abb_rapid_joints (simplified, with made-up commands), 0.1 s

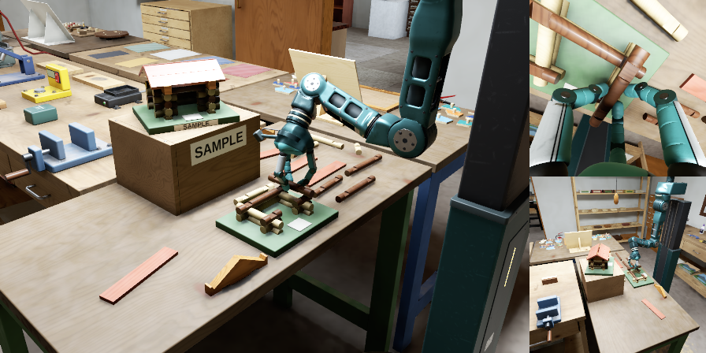R joints -8 -5 116 41 -101 109, 341 106 86, 0 0 -100, 0 -100 0, 24, tips 0 -24 152, 16 9 151, -16 9 151. Torso joints 824. Base. Camera -366 979 648, 61 -66 -44, -73 -68 1
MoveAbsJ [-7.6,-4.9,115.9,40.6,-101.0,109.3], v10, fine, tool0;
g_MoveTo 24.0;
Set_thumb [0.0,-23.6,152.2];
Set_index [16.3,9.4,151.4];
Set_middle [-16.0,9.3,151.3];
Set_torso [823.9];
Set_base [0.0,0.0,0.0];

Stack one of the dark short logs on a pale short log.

MoveAbsJ [-7.7,-4.8,115.6,40.5,-101.0,109.2], v20, fine, tool0;
g_MoveTo 9.5;
Set_thumb [0.0,-19.6,150.4];
Set_index [13.7,8.2,150.3];
Set_middle [-13.6,8.2,150.4];
Set_base [-0.2,0.0,0.0];
